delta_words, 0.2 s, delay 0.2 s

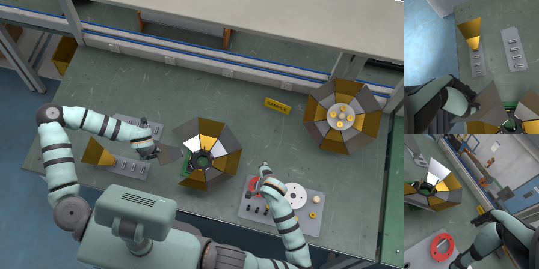R 200 1516 500, 0 100 0, 2 0 100, 81, tips 13 -10 103, 17 85 106, 3 88 105. L -190 1491 600, 60 76 27, 69 -65 30, 0, tips 13 -31 104, 20 -43 106, 6 -43 104. Base. Camera 1718, -1 91 41, 100 1 0

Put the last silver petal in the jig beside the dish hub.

R right 1 tipaway 0t500500500i500503499 L right 37 down 38 near 32 ccw 6t500492498i499503499m500502499 B500500500
